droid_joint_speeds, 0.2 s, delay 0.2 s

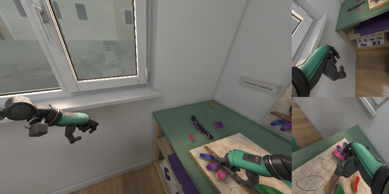R joints 30 113 -49 133 110 -22 -30, 358 -308 846, -1 -1 -100, 73 68 -1, 18, tips 17 24 106, 16 71 110, 6 43 74, -10 40 66, -21 39 59. L joints 75 90 -64 126 95 -55 -6, 437 270 945, -1 0 -100, -77 64 1, 17, tips 17 -25 106, 17 -69 108, 6 -43 74, -10 -40 66, -21 -39 60. Torso joints 213. Base. Camera 167 4 1289, 88 4 -48, 4 -100 -1

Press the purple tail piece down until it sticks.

[0.18, -0.05, -0.06, -0.15, 0.28, -0.36, -0.52, 0.82, 0.000, 0.000, 0.000, 0.000, 0.000, 0.000, 0.000, 0.000, 0.000, 0.000, 0.000, 0.000, 0.000, 0.000, 0.000, 0.00, 0.01, 0.00, 0.01, 0.00, 0.00, 0.00, 0.82, 0.000, 0.000, 0.000, 0.000, 0.000, 0.000, 0.000, 0.000, 0.000, 0.000, 0.000, 0.000, 0.000, 0.000, 0.000, 0.000, 0.000, 0.000, 0.00]
